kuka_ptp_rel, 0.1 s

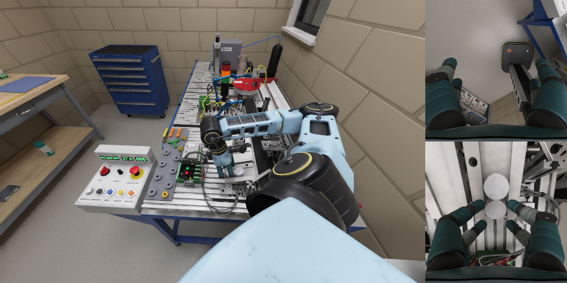R joints 38 81 -52 134 -102 103 100, 285 -333 75, -24 -21 -95, -66 75 0, 31, tips 19 -24 131, 19 24 131, -19 24 131, -19 -24 131. L joints 115 73 -87 116 -70 111 -43, 379 301 304, 0 0 -100, 0 -100 0, 112, tips 19 66 131, 19 -66 131, -19 -66 131, -19 66 131. Torso joints 752. Base. Head -46 46. Camera 109 -58 573, 48 -50 -72, -72 -70 0

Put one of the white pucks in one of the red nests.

R: PTP_REL {A1 -0.32, A2 0.17, A3 -0.25, A4 -0.06, A5 -0.37, A6 -0.50, A7 -0.11}
R: GRIP(31.0)
